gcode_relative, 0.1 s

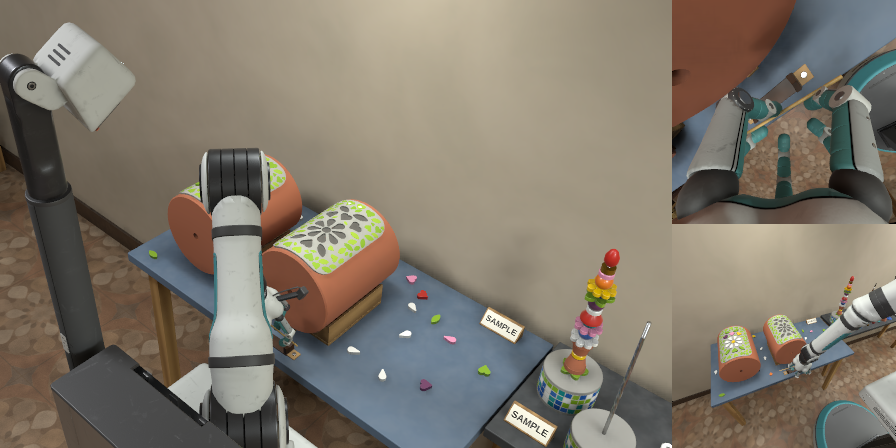R 447 332 62, 31 -2 -95, -95 7 -31, 49, tips 0 -18 141, 37 1 144, 23 33 147, -24 33 146, -37 1 144. Base. Camera -403 -521 1298, 62 50 -61, 65 -76 4

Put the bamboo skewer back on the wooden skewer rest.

G91 G1 X2.2 Y9.2 Z23.1 A0.4 B-1.9 C-3.5 S34.8
